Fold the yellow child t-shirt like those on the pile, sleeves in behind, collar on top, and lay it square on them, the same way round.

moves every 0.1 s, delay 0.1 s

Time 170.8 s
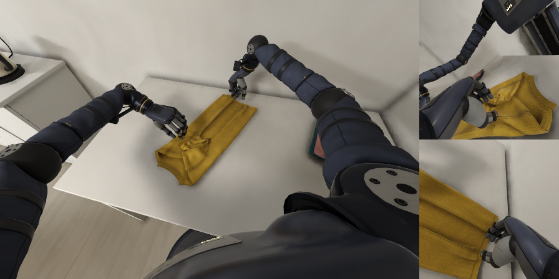C555 R531623399526593475433536565026t515526624i521568625m504567625r487568621l472570609e580577332 L466621340542589483417545533026t515474624i521433625m504432625r488432622l472430609e405576287 E478554

R502488497507510505500 L500485508503493509500
R502487496507510505500 L501484508502494510500
R502488496507511505500 L502484509502494511500
R502488495507510505500 L502484509502493511500
R502488494506510504500 L503483509502494510500
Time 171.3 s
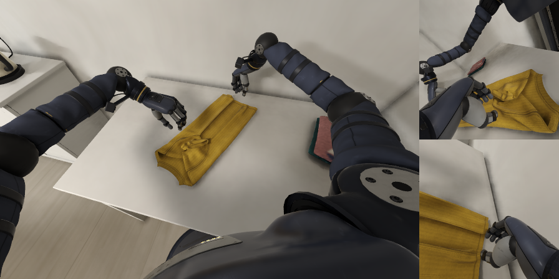C555 R532616398514598484442522579026t515526624i521568625m504567625r487568621l472570609e590577326 L465614345528596491407529524026t515474624i521433625m504432625r488432622l472430609e401567287 E478554

R502488494506510504500 L503483510503494510500
R503489494506509504500 L503484510503494510500
R504489493506508504500 L503484510502495509500
R504489493505508503500e514493491 L504484510501495508500
R503490493505507503500 L505485509502495508500
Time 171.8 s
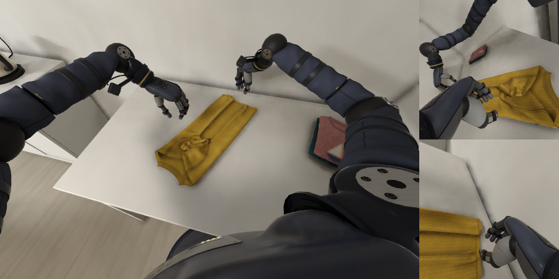C555 R533610395503600495458506591026t515526624i521568625m504567625r487568621l472570609e599575321 L466604351508600498401508513026t515474624i521433625m504432625r488432622l472430609e403556289 E478554

R502493495503504502500 L503489506502497505500e506486503
R501497498501502501500 Le504492502
R500500500 L500500501
hold
hold
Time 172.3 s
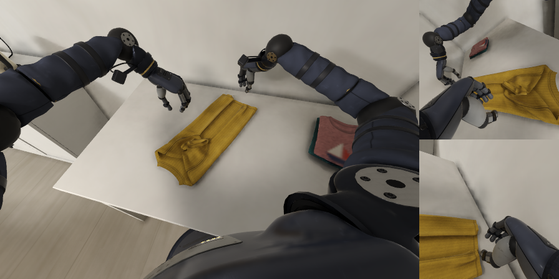C555 R534606393500600500465500594026t515526624i521568625m504567625r487568621l472570609e602573318 L467599354500600500400500508026t515474624i521433625m504432625r488432622l472430609e406550291 E478554

R499500500 L499500499
R498500500 B500500498
R497500500500499500500 L498500499 B500500496
R497500501 L498500499 B500500494
R496500501 L497500499500499500500 B500500493
